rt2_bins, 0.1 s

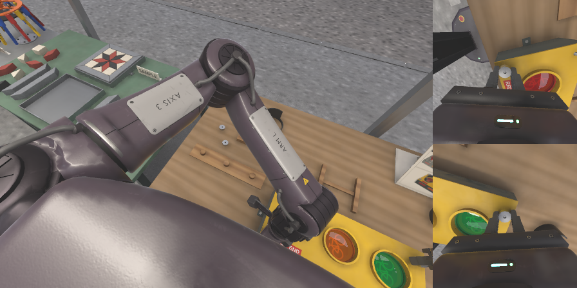R 389 -485 109, 0 0 -100, 36 -93 0, 26. L 255 -76 109, -1 0 -100, 95 -33 -1, 25. Base. Camera 116 28 743, 47 25 -85, 47 -88 0

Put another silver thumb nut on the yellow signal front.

0 128 128 128 128 128 88 212 128 128 128 127 128 90 211 128 128 128
